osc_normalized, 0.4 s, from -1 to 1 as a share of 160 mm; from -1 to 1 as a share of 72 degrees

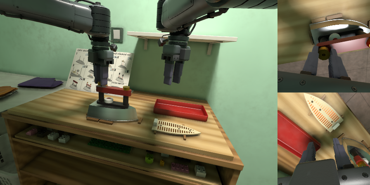R 334 -215 204, 0 0 -100, -82 57 0, 42. L 316 63 169, 0 0 -100, -36 -93 0, 26. Base. Camera -204 -221 321, 92 22 -31, 25 -97 7

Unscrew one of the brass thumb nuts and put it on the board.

[0.000, 0.000, 0.000, 0.000, 0.000, 0.000, 0.11, 0.003, 0.002, 0.028, 0.000, 0.000, 0.019, 1.00, 0.000, 0.000, 0.000]
